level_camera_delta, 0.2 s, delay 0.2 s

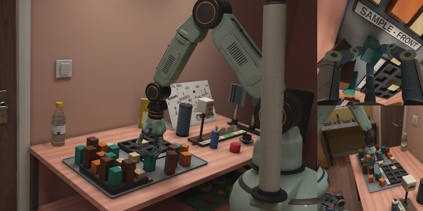R 31 569 1283, -1 100 0, -68 0 73, 37, tips 0 -23 146, 25 14 147, -24 14 147. Base. Camera 646, 3 28 96, 99 -11 0

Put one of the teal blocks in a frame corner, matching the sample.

R500493500500500500480t500510495i484492493m517491493 B500500500
